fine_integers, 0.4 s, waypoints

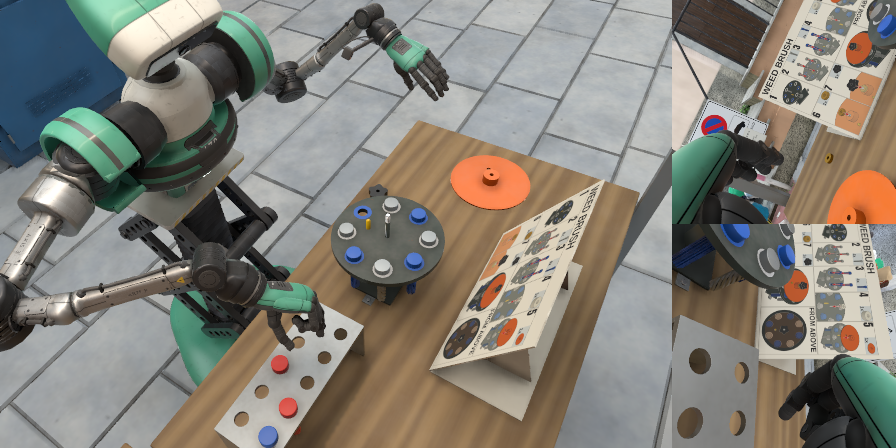R 511 -237 196, 38 -26 -89, 57 82 0, 25, tips 15 19 124, 15 75 126, 6 43 74, -10 40 66, -22 39 60. L 419 450 253, 47 17 -87, -80 51 -33, 96, tips 15 12 123, 21 -106 124, 4 -106 125, -13 -107 122, -28 -104 102. Base. Camera 805 -538 966, -37 54 -76, 86 51 -5
51087,-23721,19582,7986,25597,-1902,2495,1479,1903,12422,1497,7465,12582,604,4330,7392,-984,4042,6587,-2155,3877,5967,41863,44963,25290,-13404,22554,-1275,9600,1507,1198,12309,2111,-10565,12424,398,-10618,12530,-1255,-10690,12154,-2815,-10438,10222,0,0,0

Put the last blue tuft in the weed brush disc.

53202,-38076,17724,10143,24732,-2520,2458,1498,1874,12424,1487,7427,12578,575,4334,7398,-987,4050,6594,-2134,3872,5971,41870,44976,25277,-13407,22553,-1266,9600,1502,1195,12309,2112,-10563,12425,398,-10616,12531,-1257,-10692,12153,-2815,-10436,10223,0,-1,0
